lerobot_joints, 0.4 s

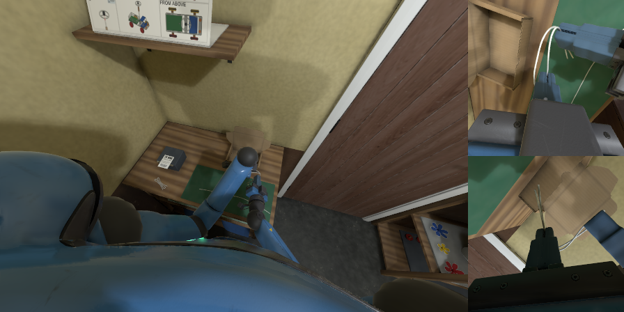R joints -47 -17 106 -64 -44 109, 463 -13 110, 95 10 -31, 11 80 59, 2. L joints -27 8 115 -9 -110 -63, 469 52 145, 26 3 -97, -96 -6 -26, 1. Torso joints 711. Base. Head 14 56. Camera 99 17 825, 54 14 -83, 24 -97 0
{"right_j1.pos": -46.5, "right_j2.pos": -16.5, "right_j3.pos": 106.4, "right_j4.pos": -63.8, "right_j5.pos": -43.7, "right_j6.pos": 108.7, "right_grip.pos": 2, "left_j1.pos": -27.3, "left_j2.pos": 7.7, "left_j3.pos": 114.9, "left_j4.pos": -8.9, "left_j5.pos": -110.0, "left_j6.pos": -62.9, "left_grip.pos": 1, "t1.pos": 710.9, "forward.pos": 0.0, "left.pos": 0.0, "turn_left.pos": 0.0, "pan.pos": 13.9, "tilt.pos": 55.9}

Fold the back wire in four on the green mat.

{"right_j1.pos": -46.5, "right_j2.pos": -16.7, "right_j3.pos": 106.5, "right_j4.pos": -63.7, "right_j5.pos": -43.5, "right_j6.pos": 152.2, "right_grip.pos": 0, "left_j1.pos": -29.0, "left_j2.pos": 7.8, "left_j3.pos": 113.0, "left_j4.pos": -9.1, "left_j5.pos": -108.4, "left_j6.pos": -61.1, "left_grip.pos": 0, "t1.pos": 710.9, "forward.pos": 0.1, "left.pos": 0.0, "turn_left.pos": 0.0, "pan.pos": 13.9, "tilt.pos": 55.9}
